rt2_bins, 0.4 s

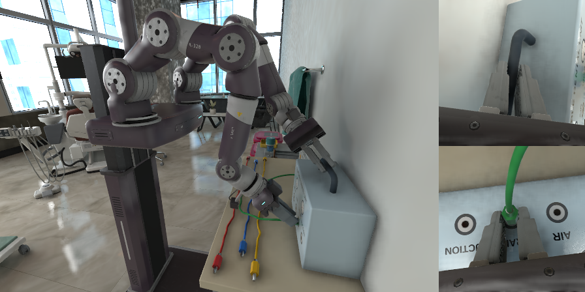R 493 -185 62, 74 8 -67, -12 99 -1, 18. L 570 -154 210, 54 -59 -60, -75 -1 -66, 14. Base. Camera 427 -664 428, -25 91 -33, 97 25 -3

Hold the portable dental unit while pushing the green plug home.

0 127 128 131 128 127 128 170 124 131 134 128 129 127 179 128 128 128
